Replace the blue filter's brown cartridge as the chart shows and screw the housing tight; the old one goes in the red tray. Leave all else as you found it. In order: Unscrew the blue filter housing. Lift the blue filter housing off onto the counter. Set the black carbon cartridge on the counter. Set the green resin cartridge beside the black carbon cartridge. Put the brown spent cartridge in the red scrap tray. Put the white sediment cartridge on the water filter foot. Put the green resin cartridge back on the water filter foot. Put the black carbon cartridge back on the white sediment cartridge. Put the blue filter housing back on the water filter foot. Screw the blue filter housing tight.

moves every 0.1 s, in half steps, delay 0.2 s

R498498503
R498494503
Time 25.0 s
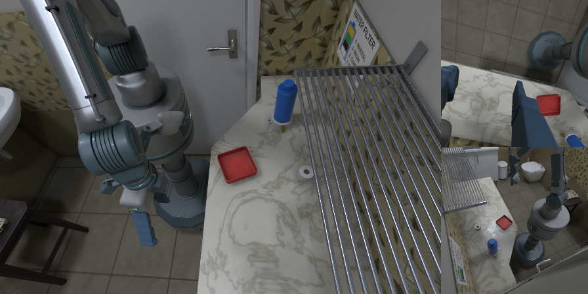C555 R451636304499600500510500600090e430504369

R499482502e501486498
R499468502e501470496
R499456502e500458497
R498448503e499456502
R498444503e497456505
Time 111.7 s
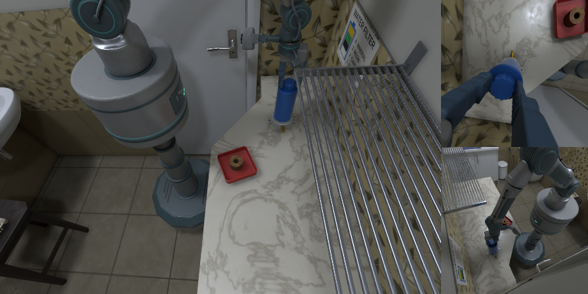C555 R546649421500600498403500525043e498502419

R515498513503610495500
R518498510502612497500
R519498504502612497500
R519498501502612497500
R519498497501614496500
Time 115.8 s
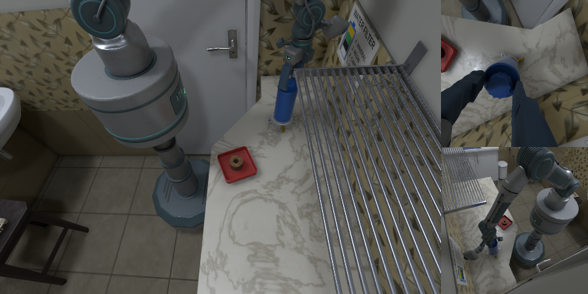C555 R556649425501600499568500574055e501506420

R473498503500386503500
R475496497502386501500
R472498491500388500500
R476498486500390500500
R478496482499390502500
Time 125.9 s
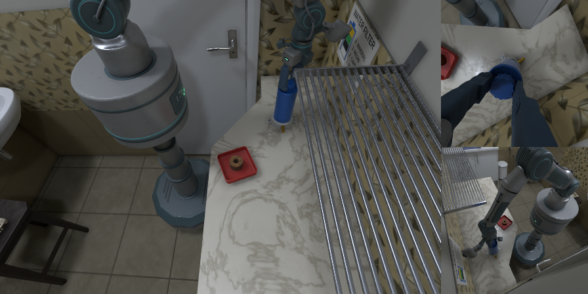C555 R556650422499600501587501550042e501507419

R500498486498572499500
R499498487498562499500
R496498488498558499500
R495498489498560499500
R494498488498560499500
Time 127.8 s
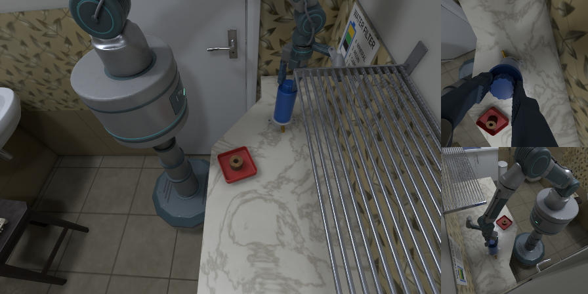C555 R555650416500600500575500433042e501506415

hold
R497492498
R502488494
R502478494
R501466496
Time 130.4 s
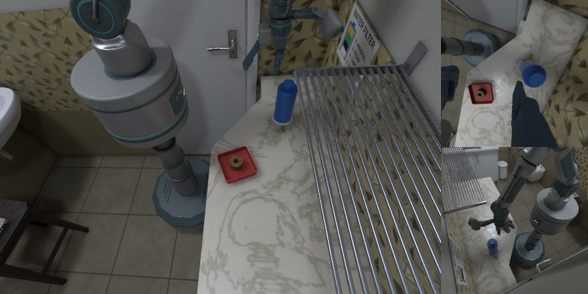C555 R536629417500600500600500498090e482485415

hold
hold
hold
hold
hold
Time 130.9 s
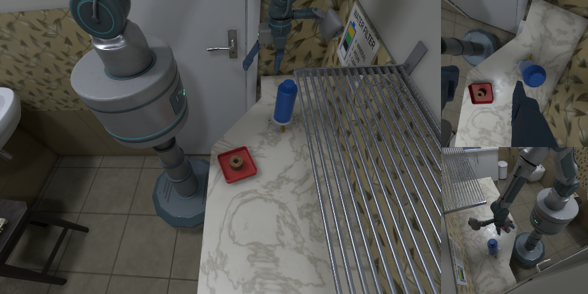C555 R536629417500600500600500498090e482485415

done
